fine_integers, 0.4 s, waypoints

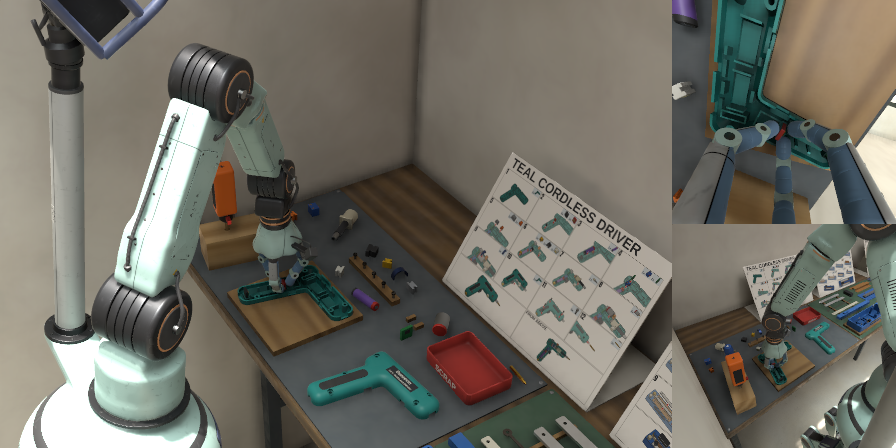R 311 197 33, 4 -1 -100, -98 20 -4, 11, tips 0 -15 147, 12 7 146, -11 5 146. Base. Camera -339 -1124 1263, 41 69 -59, 86 -51 0
31109,19669,3346,-19738,24169,-536,1144,0,-1541,14657,1198,681,14623,-1065,545,14570,0,0,0

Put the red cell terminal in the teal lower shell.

31107,19654,3784,-19735,24170,-537,1758,0,-1573,14666,1183,678,14625,-1722,927,14937,-6,-5,0
